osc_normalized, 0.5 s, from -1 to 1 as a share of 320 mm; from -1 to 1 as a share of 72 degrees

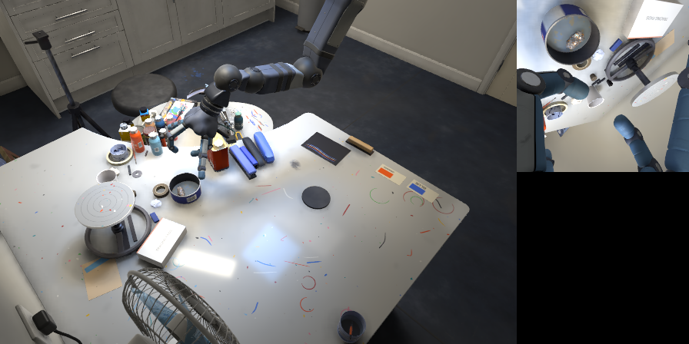R 538 -177 234, 59 -20 -79, 75 -25 62, 45, tips 0 -31 133, 112 0 131, 0 30 133, -114 0 129. Base. Camera 944 452 953, -51 -43 -74, -65 76 1

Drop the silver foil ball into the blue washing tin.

[-0.004, 0.003, 0.011, -0.002, -0.007, 0.001, 0.19, 0.000, -0.015, 0.019, 0.000, 0.000, 0.000, 0.000, 0.017, 0.019, 0.000, 0.000, 0.000, 0.000, 0.000, 0.000]
